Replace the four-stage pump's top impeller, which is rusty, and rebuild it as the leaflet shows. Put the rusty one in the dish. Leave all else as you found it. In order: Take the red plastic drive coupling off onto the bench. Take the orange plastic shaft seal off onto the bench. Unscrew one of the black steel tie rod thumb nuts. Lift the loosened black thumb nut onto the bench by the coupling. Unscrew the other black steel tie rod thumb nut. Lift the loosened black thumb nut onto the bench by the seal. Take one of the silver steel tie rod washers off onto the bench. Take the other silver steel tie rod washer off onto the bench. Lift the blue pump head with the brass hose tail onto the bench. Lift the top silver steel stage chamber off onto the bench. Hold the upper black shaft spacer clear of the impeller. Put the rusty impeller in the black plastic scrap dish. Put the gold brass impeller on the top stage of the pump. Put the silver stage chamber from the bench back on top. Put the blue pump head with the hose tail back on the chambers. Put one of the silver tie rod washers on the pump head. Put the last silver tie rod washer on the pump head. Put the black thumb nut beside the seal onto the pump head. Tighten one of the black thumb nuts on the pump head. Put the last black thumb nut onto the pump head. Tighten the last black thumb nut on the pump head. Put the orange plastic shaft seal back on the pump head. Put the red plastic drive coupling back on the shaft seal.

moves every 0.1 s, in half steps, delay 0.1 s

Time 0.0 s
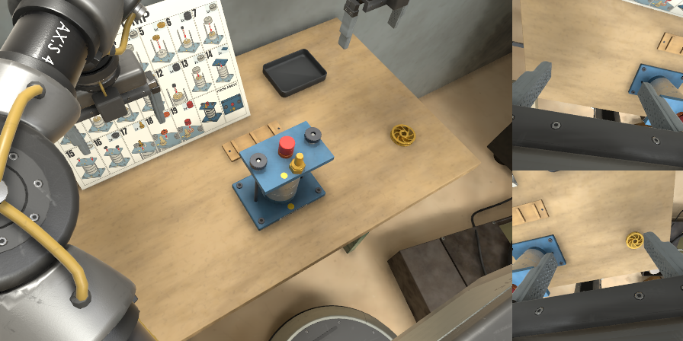C561 R559619389500600500587500549110e609550353 L453617329500600500587500549110e459549267

hold
R500496500 L500496500
R500486500e500486500 L500486500e500486500
R501474498e502472501 L500474500e498472499
R501462498e502462501 L501462498e498462499
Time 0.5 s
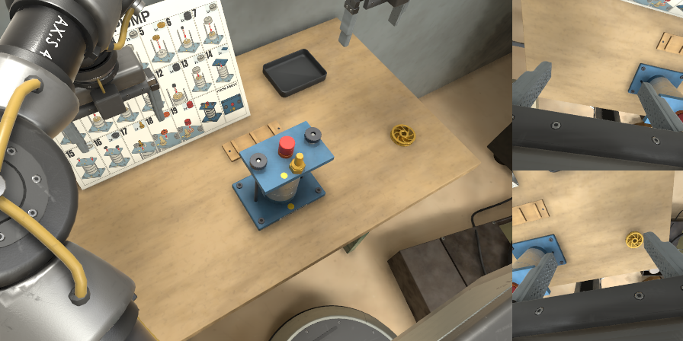C561 R559617389500600500587500549110e609549352 L453615329500600500587500549110e459548267

R501452498e497456498 L501452498e504456501
R500448500e496454495 L500448500e506454502
R500450500e498456496 L500450500e504456501
R500456500e498458499 L500456500e502458501
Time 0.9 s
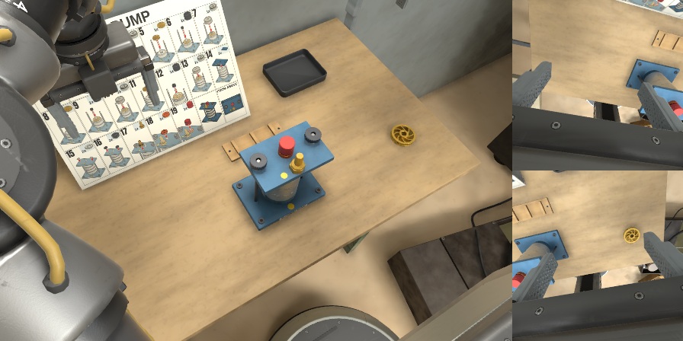C561 R559606389500600500587500549110e609540352 L453605329500600500587500549110e460539267

R500458500e500458500 L500458500e500458500
R500458500e500458500 L500458500e500458500
R500462500e502460501 L500460500e498460499
R500462500e502460501 L500462500e498460499
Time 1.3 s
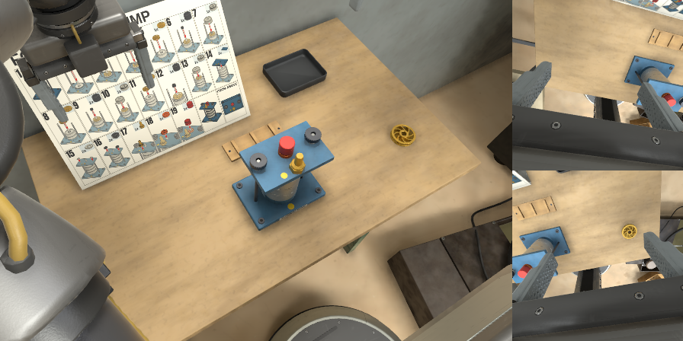C561 R559597389500600500587500549110e609530352 L453596329500600500587500549110e460530267

R500458500e500460500 L500460500e498458499
R500456500e500458500 L500456500e500458500
R500460500e500460500 L501458498e498460499
R500460500e500460500 L501460498e500460500
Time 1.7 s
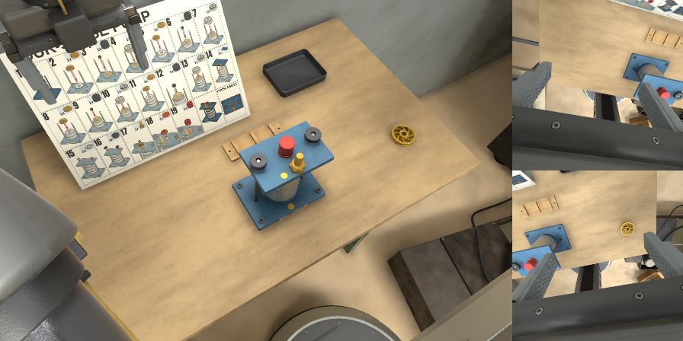C561 R559588389500600500587500549110e609522352 L453587329500600500587500549110e460521267

R500460500e502460501 L500462500e498460499
R500468500e504462505 L500468500e494462498
R500482500e505474506 L500480500e493474500
L500494500
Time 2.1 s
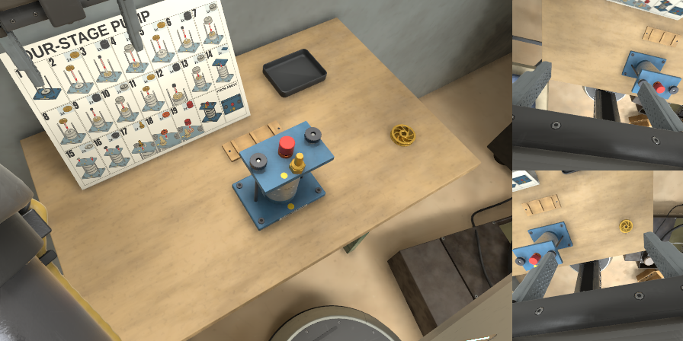C561 R559581389500600500587500549110e609512353 L453579329500600500587500549110e459511267

hold
hold
hold
hold
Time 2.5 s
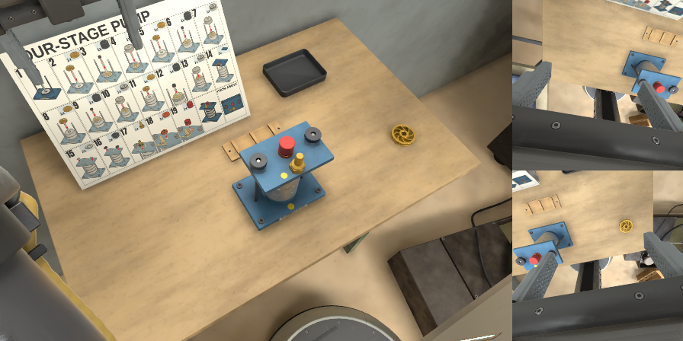C561 R559581389500600500587500549110e609512353 L453580329500600500587500549110e459511267

R506510492500488500460e514496500 L514506500500510500460e503494495
R511524484500472500460e528490498 L533516501500524500460e503492492
R519540476500448500460e539492500 L557530502500546500460e499500497
R523552470500426500460e544500506 L575538503500570500460
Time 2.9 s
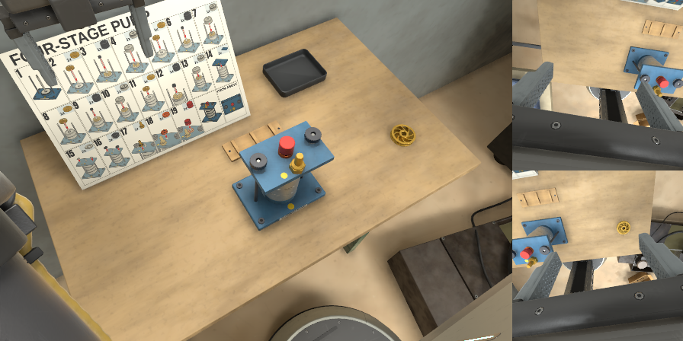C561 R560585387500600500579500561091e612511353 L458582329500600500593500538099e459510267

R523554467500412500460e542506509 L585544503500590500460
R521554469500404500472e536506508 L587546504500602500467
R520552470500400500500e533514513 L583546503500608500500
R519550469500398500500e531522519 L581544502500610500500
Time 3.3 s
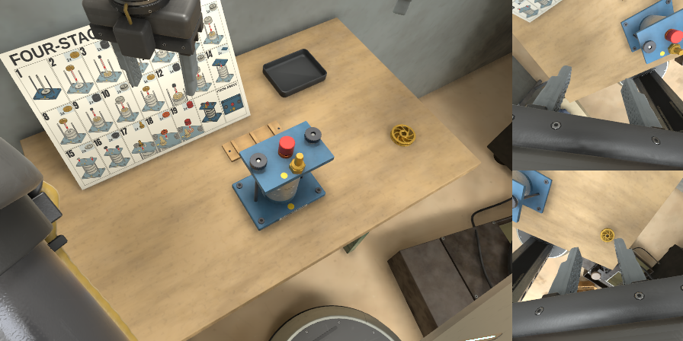C561 R565596380500600501524499597042e620512354 L476592330499600500596501470057e461511269

R519548472499398502500e526524518 L578542503501608498500
R519548472500398500500e521522515 L577540504499608497500
R520548470500398500500e522532520 L577540504500610500500
R520550470500398500500e520532521 L581542502500610500500
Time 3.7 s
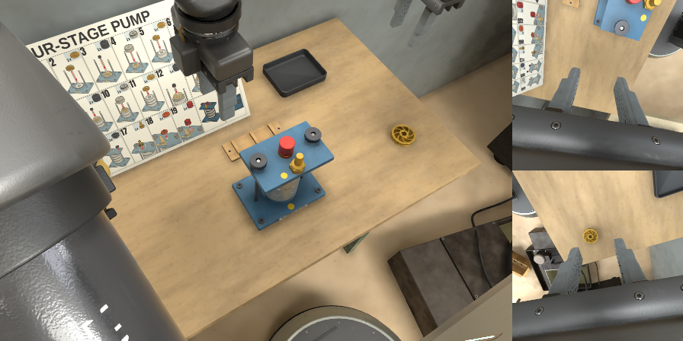C561 R569607373500600501450499586042e626516358 L493601331500600500544500410044e467511274

R522550471500404500500 L583544503500602500500
R520550470500408500500e515530517 L583546503500596500500
R519548472500422500500e514538519 L571540503501576498500
R518544474500436500500e510536517 L559532502501556498500
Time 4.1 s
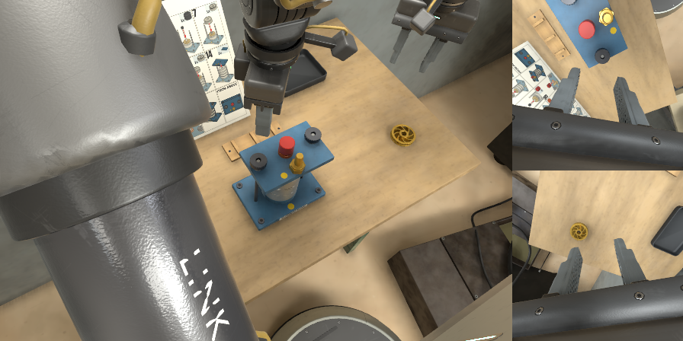C561 R573618367500600500406500534042e630523362 L510611331499600500472500404044e477512282

R513536477500452500500e505522511 L545524502500538500500
R510526482500468500500 L532516500500522500500
R507514490 L516508499500510500500
R502506497500496500500
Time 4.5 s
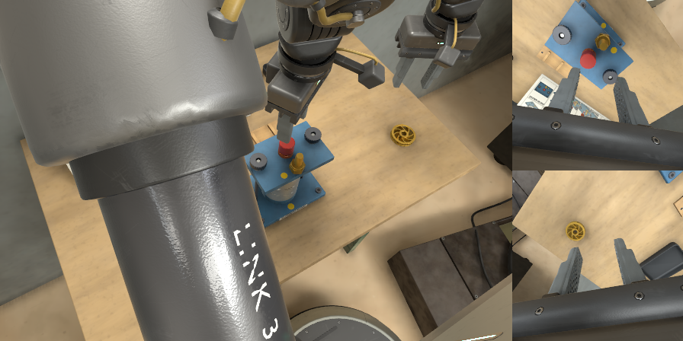C561 R576625363500600500400500503042e632528364 L519616332499600500449500414044e484514287

R498500499
hold
hold
hold
L500504507
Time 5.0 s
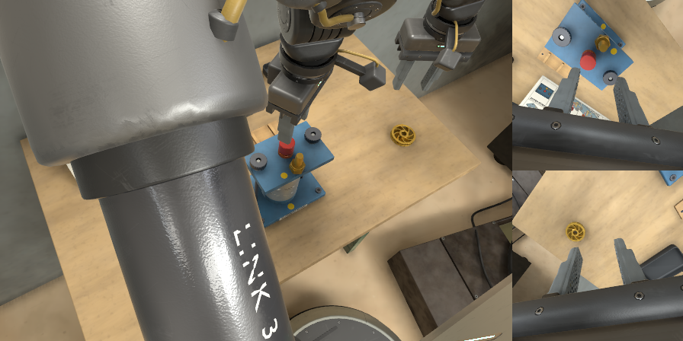C561 R576625363500600500400500502042e632529364 L519616332499600500448500414044e485514287

L499512516
L499528519
L499546519501498498500
L499558512
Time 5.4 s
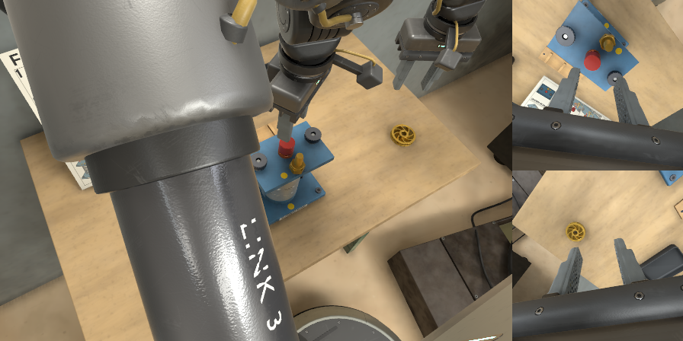C561 R576625363500600500400500502042e632528364 L519619334499600500448500414044e486517290

L500558507
L499552502
L500546500
L501536498
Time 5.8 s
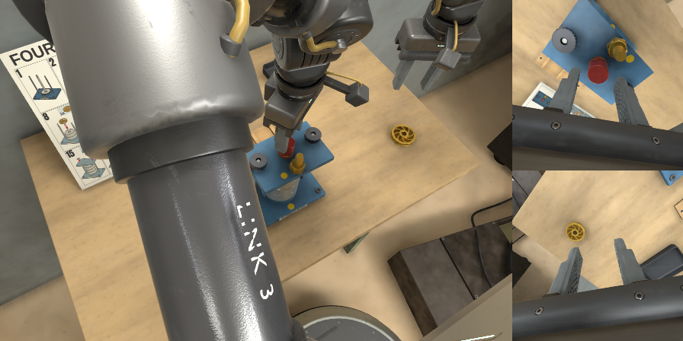C561 R576625363500600500400500502042e632528364 L519631336500600500449500414044e485526295

L501526498
L500512500
hold
hold
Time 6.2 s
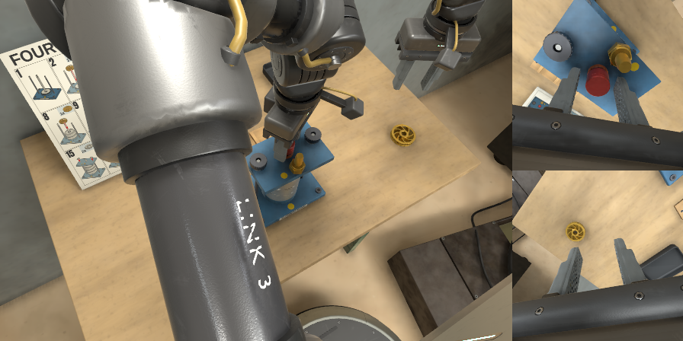C561 R576625363500600500400500502042e632529364 L519637336500600500449500414044e485530297

L498500499500500500472
hold
hold
hold
hold
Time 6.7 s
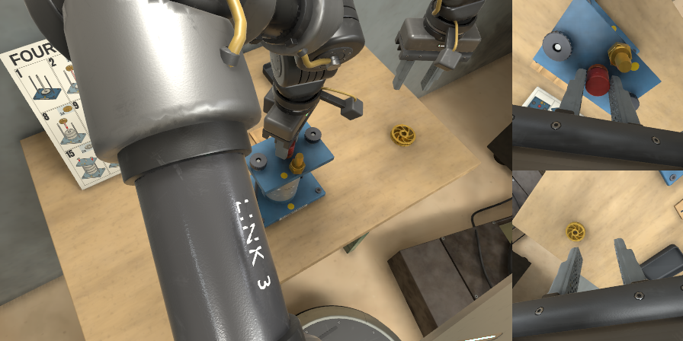C561 R576625363500600500400500502042e632529364 L519637336500600500449500414027e485530297

hold
L500496500
L500486500
L500472500e508478491
L500452500
R499498497 L497442498502498501500
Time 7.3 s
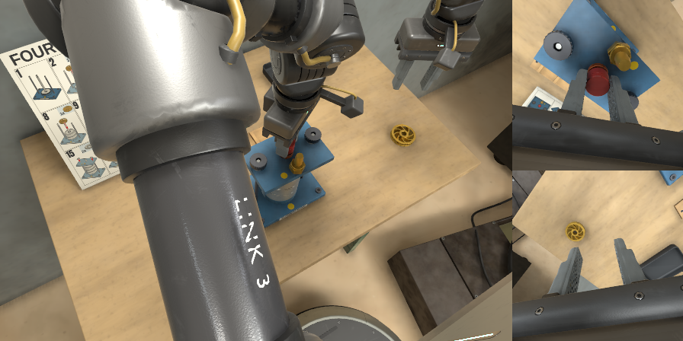C561 R576626363500600500400500502042e632529364 L519635336500600500449500414027e485529296

R488498492 L472448488499488502500
R473498486 L443462480497478501500
R450498478 L416494474498468499500
R429496469 L402528469500462500500e425514471
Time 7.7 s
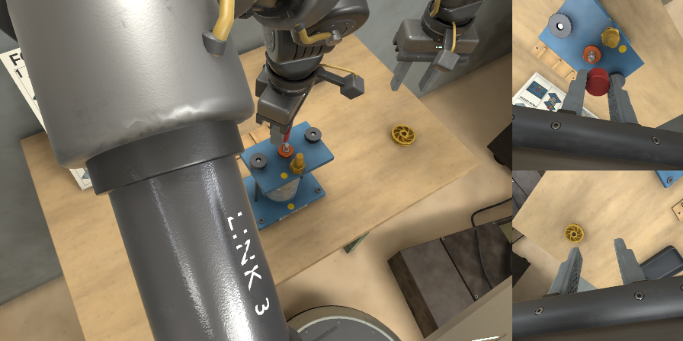C561 R574625362499600500400499502042e629528364 L513624334500600500456500410027e481521290

R418496461 L405552469500456500500e418540478
R415496458 L411562471500452500500e414560480
R413498457 L419572473500448500500e420568482
R412498459500498500500 L425578475500448500500e425582482
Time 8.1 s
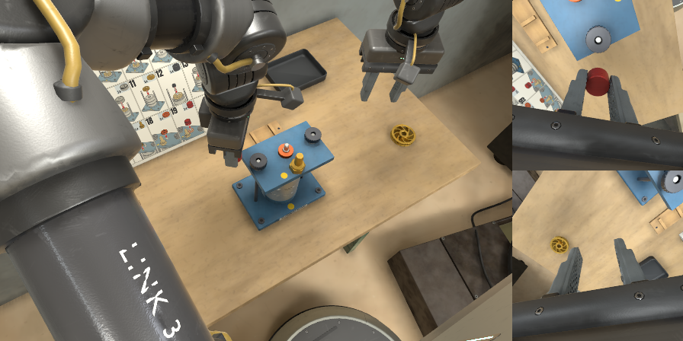C561 R555624353500600500400500502042e607527362 L491635327500600500492500400027e459533284

R412500459 L433586478501450503500e435586485
R411502456 L441594479502452501500e452582489
R413504457 L452596484500454500500e466580493
R415506458 L465598488500460500500e468598493
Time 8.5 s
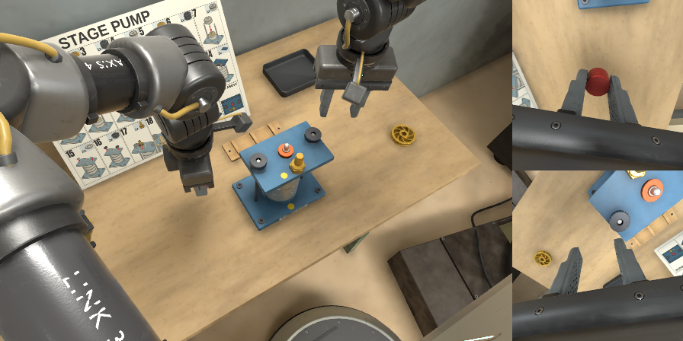C561 R536625344500600500400500501042e588528356 L477655323500600500529500404027e448551282

R422518461 L477594491502468501500
R431530467 L486584495502476501500
R458548481 L496564499
R486560493 L502546501
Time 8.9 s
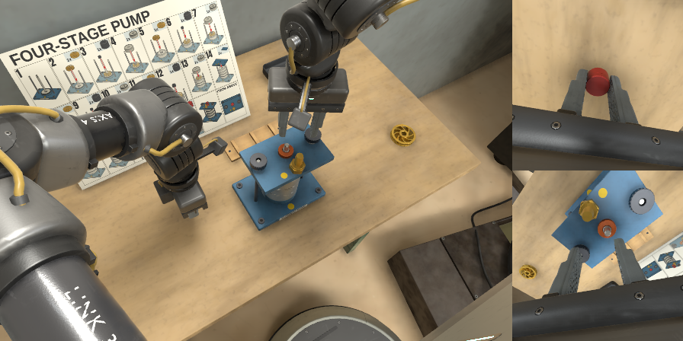C561 R521628337500600500400500501042e576532350 L472672321500600500548500412027e445565281

R502554501e493528507 L503530502e498536499
R503538502e495522504 L503520499e497532493
R503518499 Le496516495
R499506497
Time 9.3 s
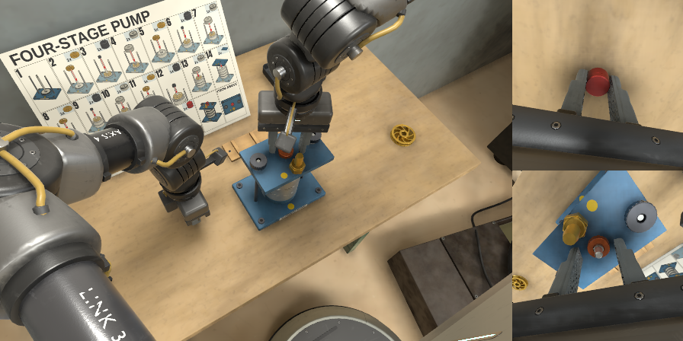C561 R519639336500600500400500501042e571539351 L473680321500600500549500413027e445573281

L500500500
hold
hold
hold
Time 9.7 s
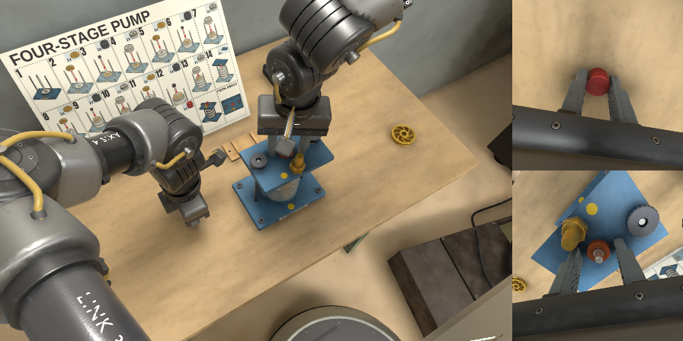C561 R519640336500600500400500501042e571540351 L472680321500600500549500413027e445573281

R500498500500500500474 L500500500500498500517
hold
L501500498500500500500
hold
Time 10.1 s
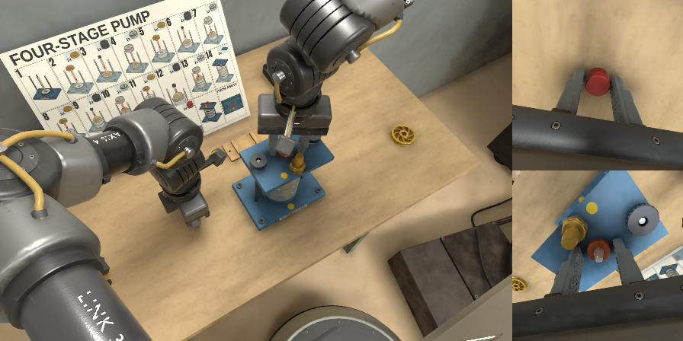C561 R519640336500600500400500501027e571540351 L472680321500600500550500413044e445574281

L500500500
hold
R503490499 L500484500
R503474499500498500500 L502458501
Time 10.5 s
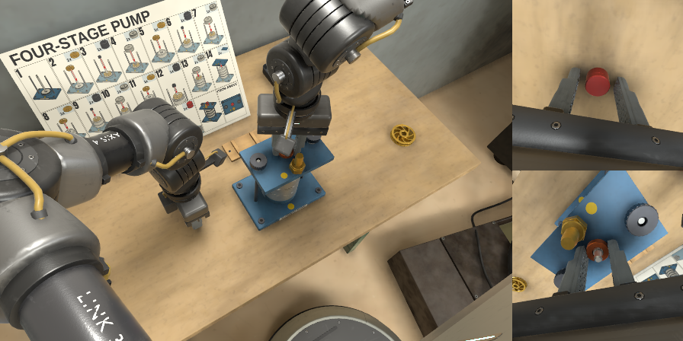C561 R519640336500600500400500501027e571540351 L472680321500600500549500413044e445574281

R503454499 L504434501500522500500
R503438499 L506418499500562500500
R514440507500506500500 L509416501500592500500
R537452523498514499500 L512424503500604500500e515422503
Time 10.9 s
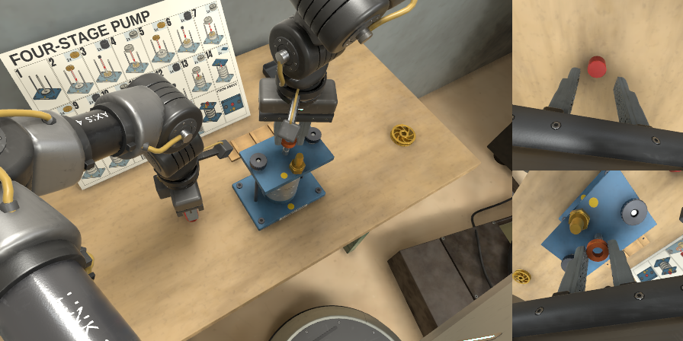C561 R519629336500600500400500501027e573534350 L473665321500600501522501402044e443564280

R561474539498522499500 L517436504499606502500
R578496549500528500500e575492539 L520440506499606502500
R581516551500534500500e575506542 L524446507498606499500
R578532549500540500500e571520541 L525448505498606499500
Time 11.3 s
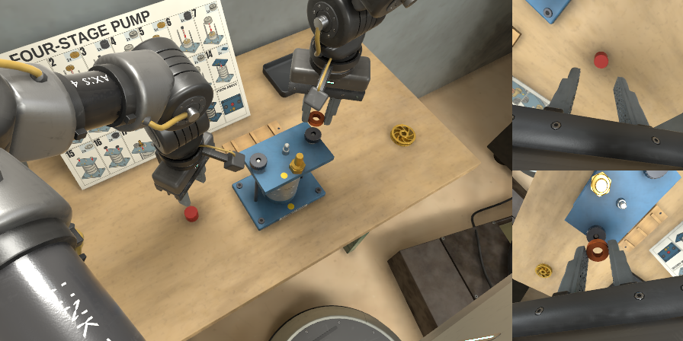C561 R533626345500600500402500519027e586530355 L477651322500600500446500416044e447549280

R572546544500542500500 L525452505500606500500
R567556541500544500500 L527454506500606500500e519466504
R562568537500546500500 L532458507500606500500e518474505
R553578532500546500500 L536458508500606500500e527464506
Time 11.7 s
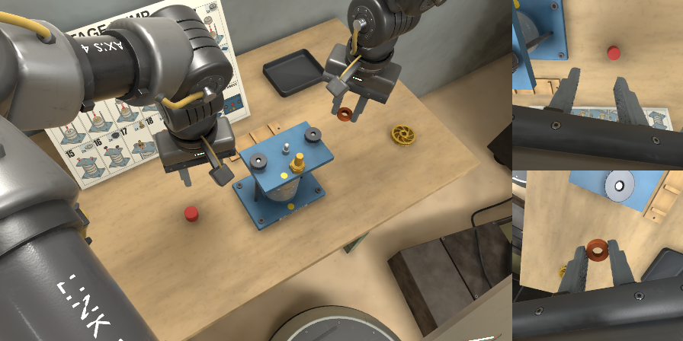C561 R550638355499600500415500553027e603539366 L483640324500600500401500489044e453537281

R542584527500544500500 L539458510500606500500e538454509
R534590521500542500500 L542460509498608499500
R528592516500538500500 L546462510498606499500
R519594511500536500500 L553464512500606500500
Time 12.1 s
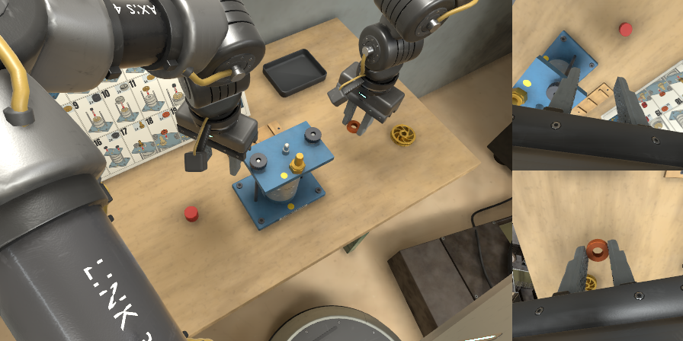C561 R557655359500600499433500574027e607550370 L491633326500600500417500555044e459530283

R512588508501530498500e497568508 L560474515500604500500
R507580505502522501500e487556501 L567492515500598500500
R502566501502514501500e492546502 L554516513500572500500
R500552500 L528540505500536500500
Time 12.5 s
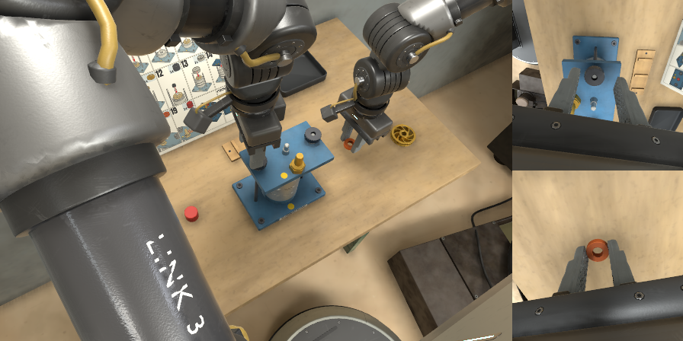C561 R559673361500600500449500586027e607565372 L504629329500600500475500597044e470524287

R498538499500502500500 L504552501
R497524501e500526500 L496542499
R498514499e504524501 L498526499
R501504498e504512501 L501508498
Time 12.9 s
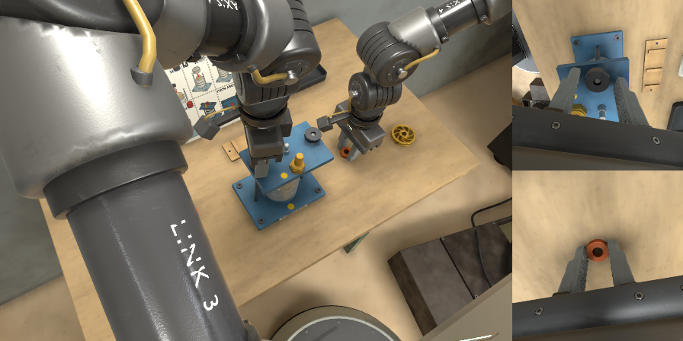C561 R559680361500600500451500587027e606572372 L506638329500600500484500599044e473530291

Re498500499
hold
L499502502
hold
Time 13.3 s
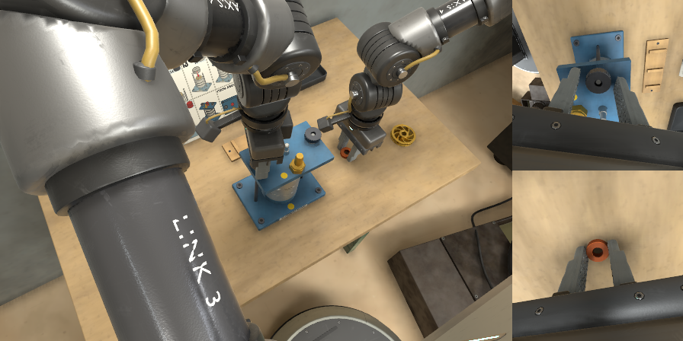C561 R559680361500600500451500587027e606573372 L506639329500600500483500599044e473530292

R500500500
hold
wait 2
R500500500500500500517 L500498500500500500474
hold
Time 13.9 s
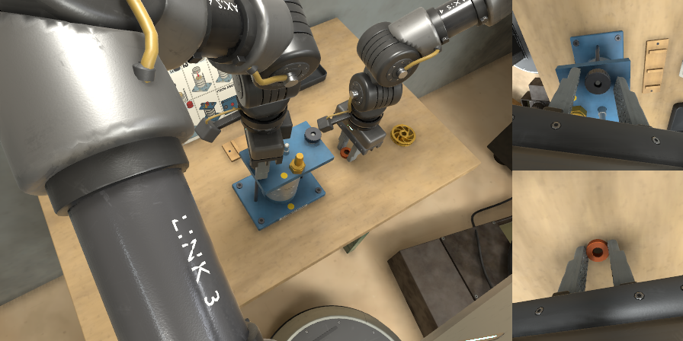C561 R559680361500600500450500587027e606573372 L506639329500600500483500599044e473531292

L500500500
hold
hold
hold
R500494500 L500500500500484500500
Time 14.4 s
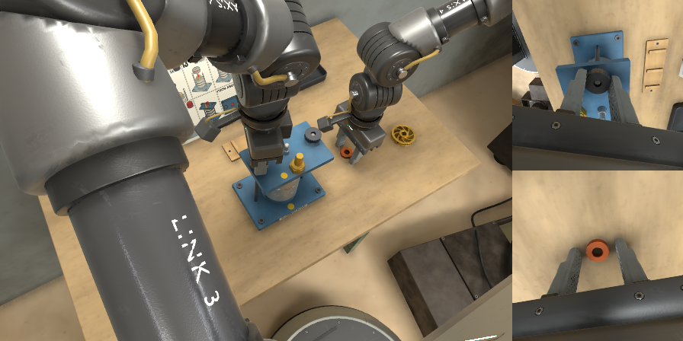C561 R559681361500600500451500587044e606573372 L506639329500600500483500599028e473531292

R500482500 L500500500500442500500
R502464501 L500500500500404500500
R511440505 L500500500500390500500
R520418509 L500500500501388498500e484516499
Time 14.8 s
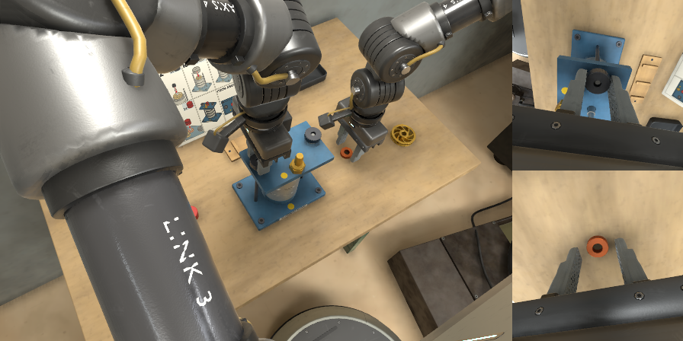C561 R560677361500600500451500587044e607570372 L506638329500600500448500585028e471533292

R528408512 L500500500501388498500
R530404516e544426499 L500500500500388500500
R532402517e549426495 L500500500500388500500
R533404515e550428491 L500500500500388500500
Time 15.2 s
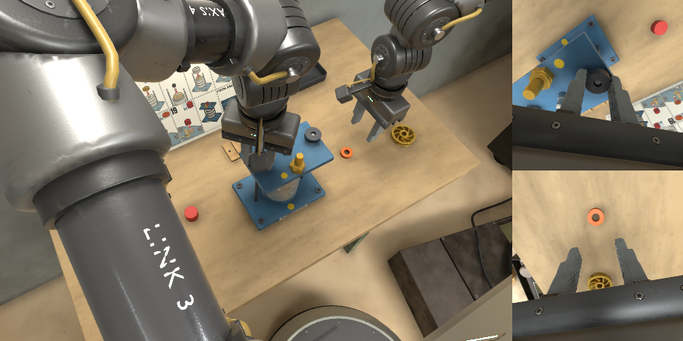C561 R566655364499600500451500587044e619552372 L506638329500600500400500509028e467538292

R531408514 L500500500500390500500
R530414513 L500500500500390500500
R524428511 L500500500500390500500
R519442511 L500500500500388500500e490518500
